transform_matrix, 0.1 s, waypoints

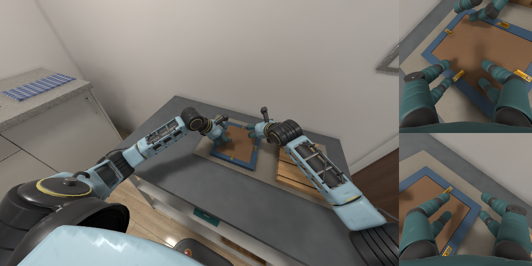R 663 -5 82, 70 32 -63, 56 -79 23, 50, tips 19 -33 131, 19 33 131, -19 33 131, -19 -34 131. L 571 123 58, 54 -45 -71, -76 -62 -19, 50, tips 19 33 131, 19 -33 131, -19 -33 131, -19 32 131. Base. Head 26 46. Camera 126 36 529, 62 30 -72, 44 -90 0
right matrix: 0.431 0.563 0.705 0.663 0.518 -0.794 0.317 -0.005 0.738 0.229 -0.634 0.082; gripper: 0.050; thumb: 0.019 -0.033 0.131; index: 0.019 0.033 0.131; middle: -0.019 0.033 0.131; ring: -0.019 -0.034 0.131
left matrix: 0.351 -0.763 0.543 0.571 -0.642 -0.618 -0.453 0.123 0.682 -0.190 -0.707 0.058; gripper: 0.050; thumb: 0.019 0.033 0.131; index: 0.019 -0.033 0.131; middle: -0.019 -0.033 0.131; ring: -0.019 0.032 0.131
base: 0.000 0.000 0.000
head: 0.452 0.801

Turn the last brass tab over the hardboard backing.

right matrix: 0.350 0.753 0.558 0.616 0.641 -0.627 0.443 -0.047 0.683 0.202 -0.702 0.081; gripper: 0.051; thumb: 0.019 -0.033 0.132; index: 0.019 0.034 0.131; middle: -0.019 0.034 0.131; ring: -0.019 -0.033 0.131
left matrix: 0.349 -0.763 0.544 0.571 -0.645 -0.617 -0.451 0.123 0.680 -0.193 -0.707 0.056; middle: -0.019 -0.034 0.130; ring: -0.019 0.036 0.132
